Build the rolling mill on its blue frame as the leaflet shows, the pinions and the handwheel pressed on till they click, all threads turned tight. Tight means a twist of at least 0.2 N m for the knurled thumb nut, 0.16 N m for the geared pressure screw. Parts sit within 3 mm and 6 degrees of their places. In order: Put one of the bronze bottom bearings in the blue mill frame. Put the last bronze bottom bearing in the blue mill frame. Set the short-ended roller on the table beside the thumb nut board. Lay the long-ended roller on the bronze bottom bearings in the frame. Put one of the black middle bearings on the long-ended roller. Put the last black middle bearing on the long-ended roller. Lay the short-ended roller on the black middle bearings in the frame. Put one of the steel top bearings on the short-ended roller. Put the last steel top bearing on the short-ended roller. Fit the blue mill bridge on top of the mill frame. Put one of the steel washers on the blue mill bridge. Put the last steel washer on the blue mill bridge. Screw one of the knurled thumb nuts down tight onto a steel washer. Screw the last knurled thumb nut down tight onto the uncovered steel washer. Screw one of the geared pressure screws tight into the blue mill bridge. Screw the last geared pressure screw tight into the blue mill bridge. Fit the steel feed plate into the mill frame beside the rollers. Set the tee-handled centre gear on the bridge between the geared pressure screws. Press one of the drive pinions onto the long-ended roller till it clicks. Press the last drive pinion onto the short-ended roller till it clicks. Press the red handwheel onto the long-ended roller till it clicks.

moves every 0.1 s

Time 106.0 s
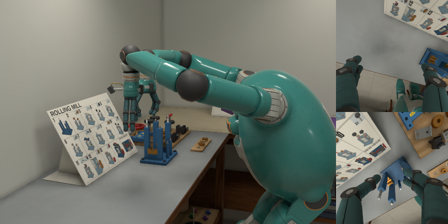C512 R475588674495600502582503557049t500466646i512532646m488532646e518538732 L469578595499600500507500600126t500575645i512426647m488426647e519538542

R483521545499520501500
R483522545500520502500
R482521545500520502500
R482522545499520501500
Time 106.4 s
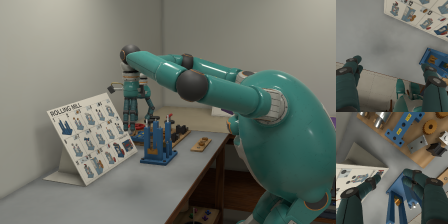C512 R467597694494600503595505530049t500467646i512532646m488532646e522542744 L469578595499600500507500600126t500575645i512426647m488426647e519539542

R483522544499521502500
R483522544499521502500
R483521545499520502500
R482521545499520502500
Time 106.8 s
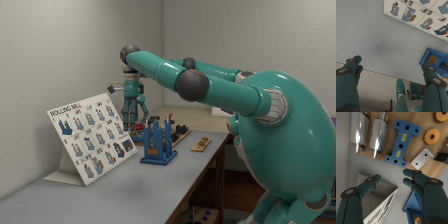C512 R459607713493600503600507498049t500467646i512532646m488532646e526548751 L469578595499600500507500600126t500575645i512426647m488426647e519539542

R483521544499520502500
R484521541498519502500e504508507
R485519538498518502500
R489514528499513501500
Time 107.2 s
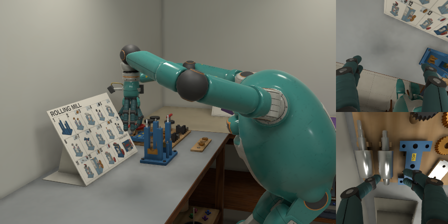C512 R453614729491600502596509473049t500467646i512532646m488532646e527552754 L469578595499600500507500600126t500575645i512426647m488426647e519538542

R493509518500508501500
R496503508500504501500
hold
hold
hold
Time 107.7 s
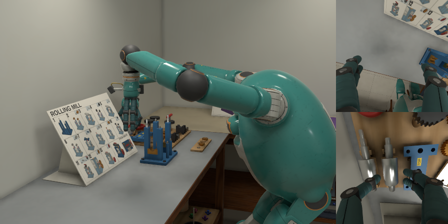C512 R451617734491600502593509465049t500467646i512532646m488532646e527553755 L469578595499600500507500600126t500575645i512426647m488426647e519538542

R500501500
R500503500
R500505501501499500500
R500505501
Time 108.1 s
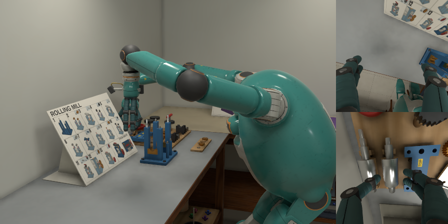C512 R451618734491600503594510466049t500467646i512532646m488532646e527554755 L469578595499600500507500600126t500575645i512426647m488426647e519538542

R500506500
R500506500500499499500
R500506501
R500506501
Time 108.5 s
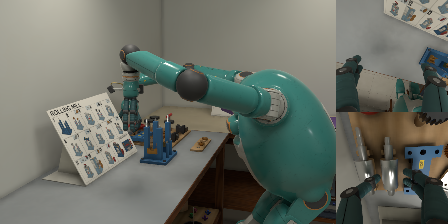C512 R451621735492600503594509467049t500467646i512532646m488532646e527555754 L469578595499600500507500600126t500575645i512426647m488426647e519538542

R499506500
R499505500
R499505500
R500505500
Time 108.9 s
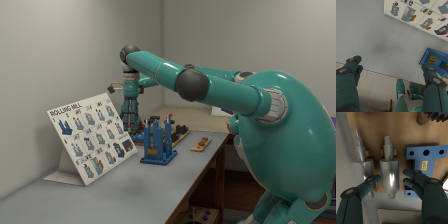C512 R450623735491600503594509467049t500467646i512532646m488532646e526556754 L469578595499600500507500600126t500575645i512426647m488426647e519538542

R500506500
R500506501
R500506501
R499506500
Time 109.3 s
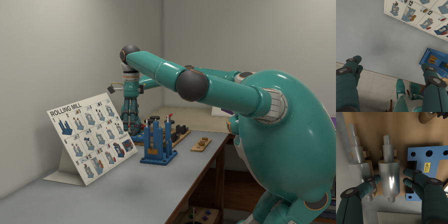C512 R450626735492600503594509467049t500467646i512532646m488532646e526557754 L469578595499600500507500600126t500575645i512426647m488426647e519538542

R499504500
R500502500
hold
Rm500499500
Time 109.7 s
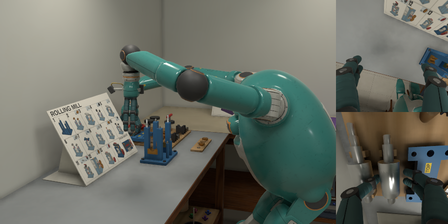C512 R450626735491600503594509467048t500467646i512532646m488532646e526558754 L469578595499600500507500600126t500575645i512426647m488426647e519538542

Ri500491500m500491500
Rt500505499i500497500m500497500
Rt500516496i500489498m500489498
Rt500528490i500483495m500483494
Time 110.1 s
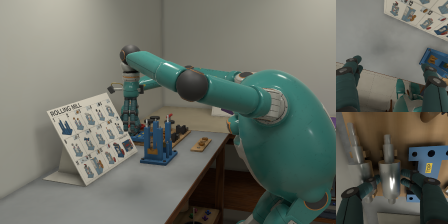C512 R450626735491600503594510467038t500470645i512525646m488525646e526558754 L469578595499600500507500600126t500575645i512426647m488426647e519538542

Rt500534485i500478492m500478492
Rt500532486
Rt500535485i500477492m500477492
R501499500500500500500
hold
Rm500476492
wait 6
R501491500
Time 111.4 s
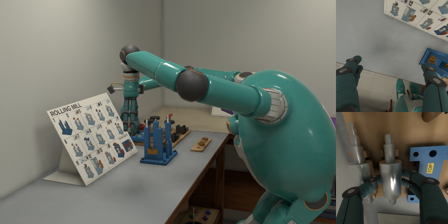C512 R450627735491600503594509467035t500472644i512525645m488525645e526558754 L469578595499600500507500600126t500575645i512426647m488426647e519538542

R502482499
R505469497
R511461493499500500500t500533486i500475491m500475491
R522464486
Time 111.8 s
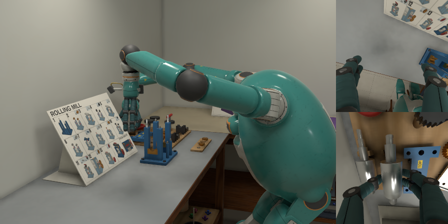C512 R452617734492600503594509467035t500473644i512526646m488526646e528554755 L469578595499600500507500600126t500575645i512426647m488426647e519538542

R532476480500500499500
R538488478500499498500
R540495477499499498500
R540497476
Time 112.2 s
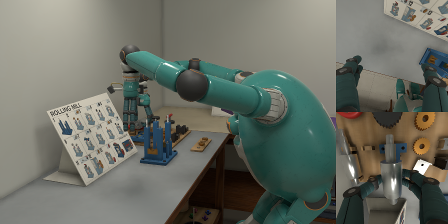C512 R468612725493600502594507468035t500473644i512526646m488526646e535549762 L469578595499600500507500600126t500575645i512426647m488426647e519538542

R540498476499500499500
R540498477499500498500e512492507
R540498477499500498500
R539497476499500498500
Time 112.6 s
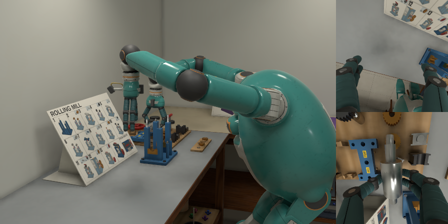C512 R486612715495600501595505468035t500474644i512526646m488526646e541546767 L469578595499600500507500600126t500575645i512426647m488426647e519538542

R540497476
R540497477
R539498477499500498500t500532486i500474490m500474490
R538502477
